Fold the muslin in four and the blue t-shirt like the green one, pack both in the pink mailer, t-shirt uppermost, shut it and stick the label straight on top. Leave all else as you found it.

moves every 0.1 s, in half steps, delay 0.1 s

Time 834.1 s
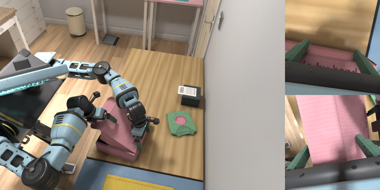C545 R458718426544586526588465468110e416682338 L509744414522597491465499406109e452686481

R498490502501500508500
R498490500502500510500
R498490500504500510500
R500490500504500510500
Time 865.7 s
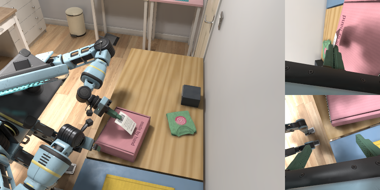C545 R440723393511592538594503467110e393693311 L477718429583546468457589516000e451673518

hold
L500502500
L500504500
L498506500
L498506500
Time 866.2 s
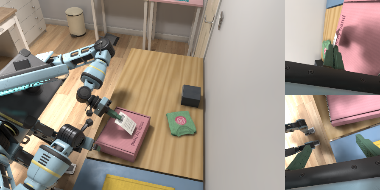C545 R440723393511592538594503467110e393693311 L477719429583546468456589516000e451673518

L498508500
L498508500500502500500
L498510498
L500512500
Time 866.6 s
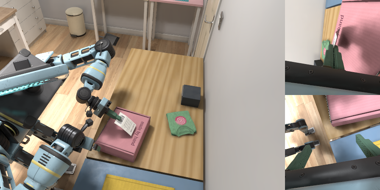C545 R440723393511592538594503467110e393693311 L476720429583546468457589516000e451674518

L500512500
L500512500
L500512500
L498510500500500498500
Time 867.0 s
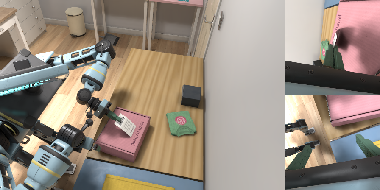C545 R440723393511592538594503467110e393693311 L476723429582546468457589516000e452676518

L494508501
L492508501e501500496
L494510503e499496496
L494510503e499500496
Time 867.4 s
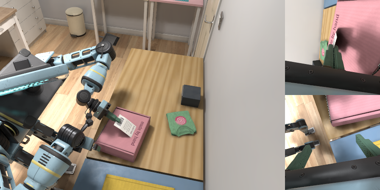C545 R440723393511592538594503467110e393693311 L475725429583546467457589516000e452677517

L494508503
L494508503500500498500
L494508503
L494510501
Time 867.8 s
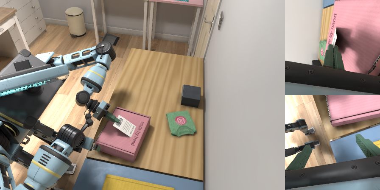C545 R440723393511592538594503467110e393694311 L474727430583545467458589516000e452677516

L496510501
L496512503
L496510503
L496510501500500498500
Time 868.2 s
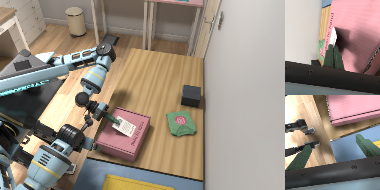C545 R440723393511592538594503467110e393694311 L473729430583545467458589516000e453679516

L496510501
L498512500
L498512500
L498512500
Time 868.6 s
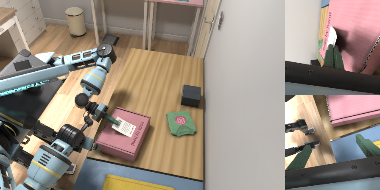C545 R440723393511592538594503467110e393694312 L472731431584544467459590516000e453681515

L498510500
L498510500500500498500
L498510500
L498508500
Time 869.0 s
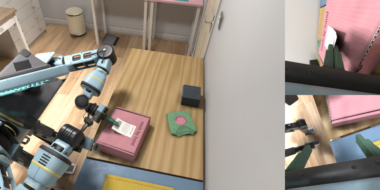C545 R440723393511592538594503467110e393694312 L471734431584544467459590516000e454682515

L498508500
L500508500
L500506500
L500504500498500498500
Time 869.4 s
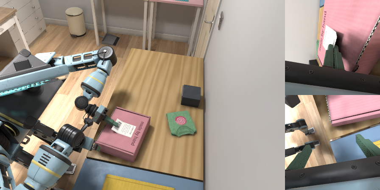C545 R440723393511592538594503467110e393694312 L471736431584543467460590516000e454684514

hold
L500500500500500500500
hold
hold
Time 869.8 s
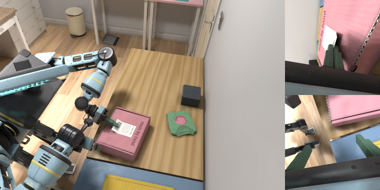C545 R440723393511592538594503467110e393694311 L471736431584543467460590515000e454684514

R504500499500504500460
R508500499500506502460
R510498498498508502460
R510498498498508502460
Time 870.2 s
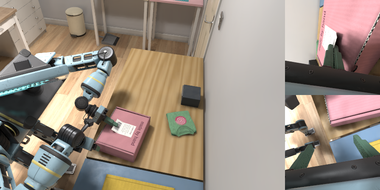C545 R441723393511592537593503465091e393694312 L471736431584543467460590515000e454684514

R512498500498508502463e505486505
R514498500498510502500e505486505
R516498499498512502500e507494505
R520500499498514502500
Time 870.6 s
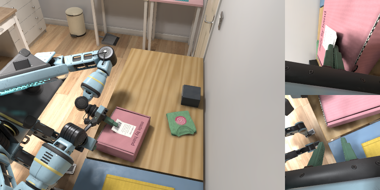C545 R443722393512593535591504458040e394691313 L471736431584543467460590515000e454684514

R522498498499518504500
R522496498497520505500
R526496498497520505500
R530498499497522505500
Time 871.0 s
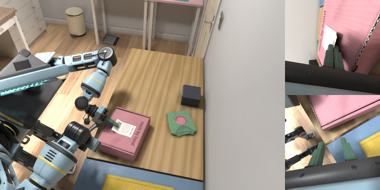C545 R448722393513594532584507447040e397690315 L471736431584543467460590515000e454684514

R533498501497526507500
R533498501497528507500
R535498500495530507500
R537500502495532507500
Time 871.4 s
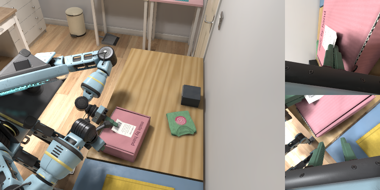C545 R455721393514595528573509432040e401688319 L471736431584543467460590515000e454684514

R538502506495532507500
R537502512495534509500
R538500518495536509500
R538502522495536507500e532480543
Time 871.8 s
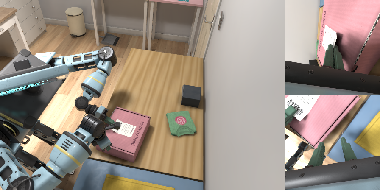C545 R463721394514597521553511416040e407686325 L471736431584543467460590515000e454684514

R537504526495536507500
R538502530495536507500
R536502532495536509500
R534502535497534509500
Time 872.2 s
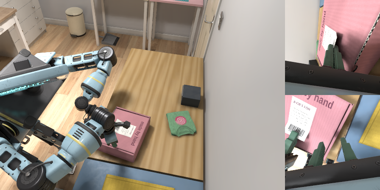C545 R471722400512598514527510404040e415682335 L471736431584543467460590515000e454684514

R534504535497532507500
R532504535495532507500
R531504537495530507500
R531506539497528505500
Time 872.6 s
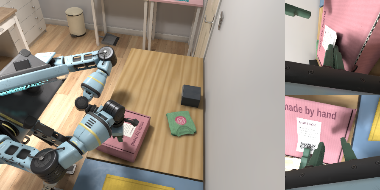C545 R479723407508599509501509400040e421681348 L471736431584543467460590515000e454684514

R532508543497526505500
R530512548497524505500
R526514546497522505500
R521516539497520505500
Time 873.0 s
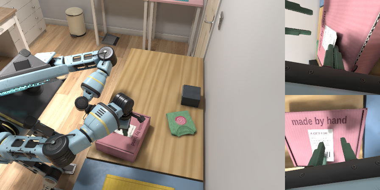C545 R486725417504600505481506402040e426681364 L471736431584543467460590515000e454684514

R515516530498516502500
R510514521498514502500
R506514509498512502500
R503516504498508500500
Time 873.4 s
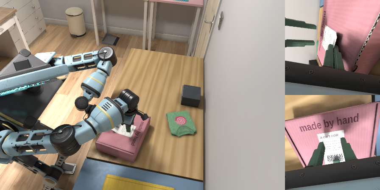C545 R489728424501600503468503405040e428683375 L471736431584543467460590515000e454684514

R502518500500504500500
R500518502
R500518500
R500518500
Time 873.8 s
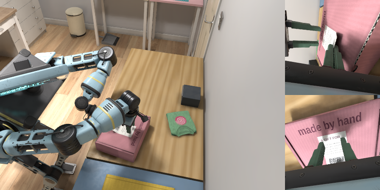C545 R489732424501600502464502407040e429685376 L471736431584543467460590515000e454684514

R500512500
hold
hold
hold
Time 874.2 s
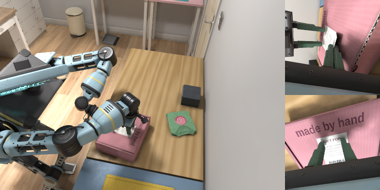C545 R489734424501600502464502407040e429686375 L471736431584543467460590515000e454684514

R500502500
R500506500
R500510500
R500510500
R500508500
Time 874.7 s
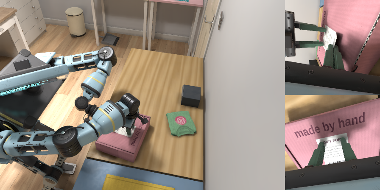C545 R489736424501600502464502407040e429687375 L471736431584543467460590515000e454684514

R500508500
R500508500
R500510498
R500512500
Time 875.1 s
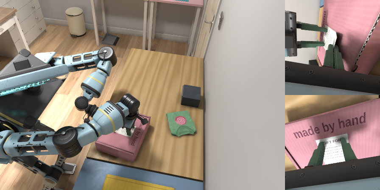C545 R489736424501600502464502407040e429687375 L471736431584543467460590515000e454684514

R500516500
R500518500
R500500500
hold
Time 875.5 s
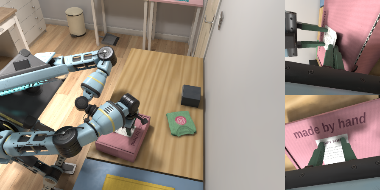C545 R489737424501600502464502407040e429687375 L471736431584543467460590515000e454684514

hold
hold
R500502500
hold
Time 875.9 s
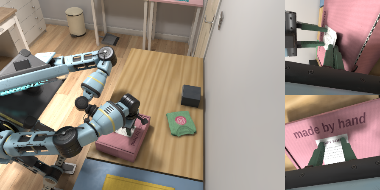C545 R489736424501600502464502407040e429687375 L471736431584543467460590515000e454684514

hold
hold
R500504500 L500496500500500500510
R500506500 L498494500
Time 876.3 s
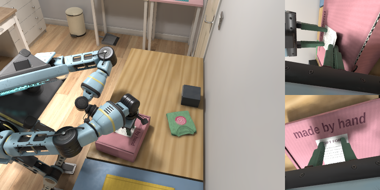C545 R489736424501600502464502407040e429687375 L471736431584543467460590515002e454684514

L490498504
L483500507
L483498507
L483498507
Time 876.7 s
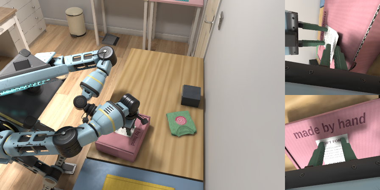C545 R489737424501600502464502407040e429687375 L469735432584543467460590515010e454684514

L483496507
L487494504
L490494504
L493494505
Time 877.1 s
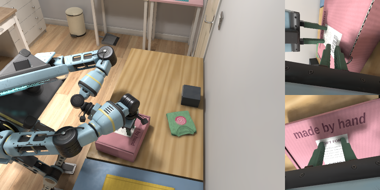C545 R489737424501600502464502407040e429687375 L465734433584543467460590515010e454683514

L500488514503500504500
L506480525504500510500
L510474537505498515500
L516470544507498517500e475468567
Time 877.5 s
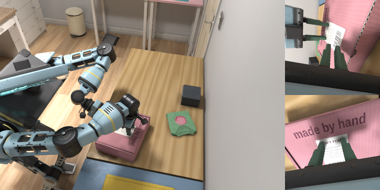C545 R489737424501600502464502407040e429687375 L466731437582547468456588517010e453681519

L523470553507498517500e467466579
L531468562507498519500
L543470572508500521500
L552474578508500521500e452512597
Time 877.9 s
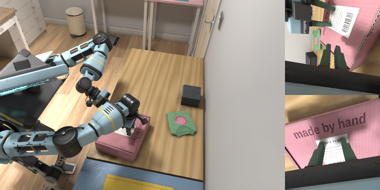C545 R489736424501600502464502407040e429687375 L471724449575560472444580521010e446675536

L558478581508500521500e454524587
L560480581508500521500
L557482575507500517500
L550486567504500513500
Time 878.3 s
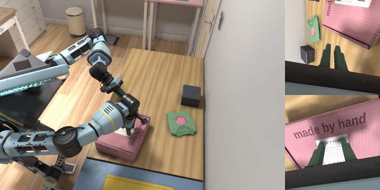C545 R489737424501600502464502407040e429687375 L484719467565572475432569525010e436678555

L542490558504500511500e481520530
L537492551504500510500e489520518
L531496539503500508500
L523498531503500506500
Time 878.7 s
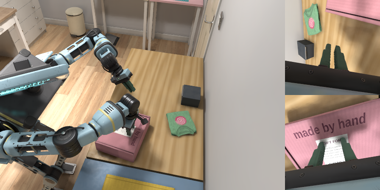C545 R489737424501600502464502407040e429687375 L493717479558578477427563527010e431682561

L513498518
hold
hold
hold
R500500498498498500500
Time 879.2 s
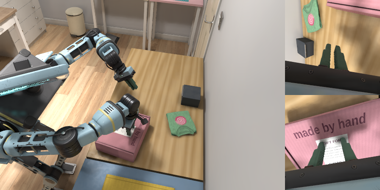C545 R489737424501600502464502407040e429687375 L495716483557579478426561527010e430683563

R498492498496498503500
R492488501
R485486505
R477488508
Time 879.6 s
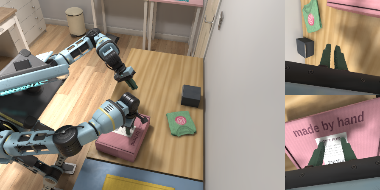C545 R488735425500600500465500406040e429686376 L495717483557579478426561527010e430683563

R471494511
R470500513500498500500
R473506511
R481510507
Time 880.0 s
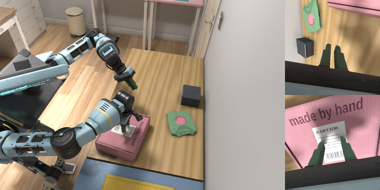C545 R482734427500600500465500406040e428685372 L495716483557579478426561527010e430683563

R489514504
R494514501
R498512500
R500508500
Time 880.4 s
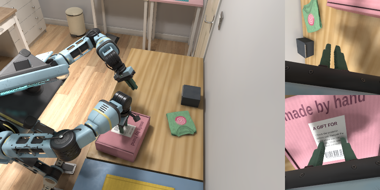C545 R480737428500600500465500406040e428686370 L495717483557579478426561527010e430683563

R500508500
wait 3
R500500500
R500492500
R494486503
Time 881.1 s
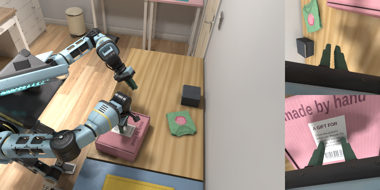C545 R480737428500600501465501406040e428686370 L495717483557579478426561527010e430683563

R485484507
R475490508
R471494509
R469500511
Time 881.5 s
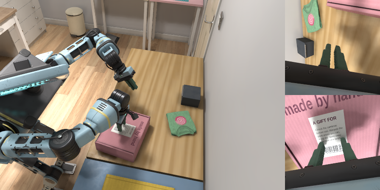C545 R477734429500600500465500406040e428684369 L495716483557579478426561527010e430683563

R471506511
R479510508
R489512504
R494514503
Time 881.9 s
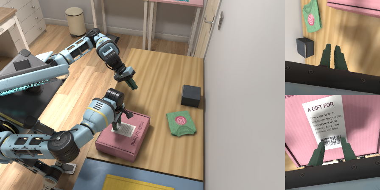C545 R471735431500600500465500406040e428684367 L495716483557579478426561527010e430683563

R498512500
R500510500
R500508500
hold
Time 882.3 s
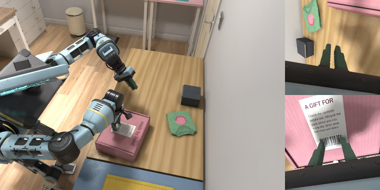C545 R470737431500600500465500406040e428685367 L495716483557579478426561527010e430683563

hold
hold
R500510500
hold
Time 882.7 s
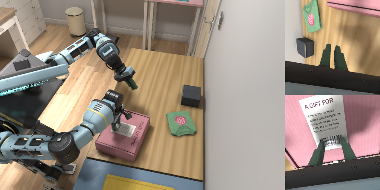C545 R470737431501600501465501406040e428685367 L495716483557579478426561527010e430683563

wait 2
R500504500
R500494500
R500480500
R498470500
R498478500
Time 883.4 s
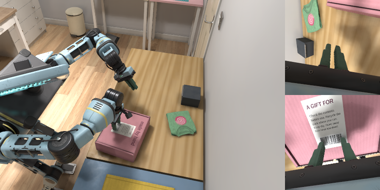C545 R470734431500600500465500406040e428684367 L495717483557579478426561527010e430683563

hold
hold
hold
R497490492500500500540 L498498502500500500540
R491478485500500500540 L497494507500500500540
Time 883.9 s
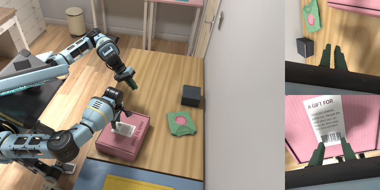C545 R470732431500600500465500406040e427683367 L495717483557579478426561527010e430683563

R488470478500500500540 L493490507500500500540
R485466472500500500540 L493490507500500500540
R481464463500500500533 L494488511500500500540
R476464453502498500500 L492486514500500500540
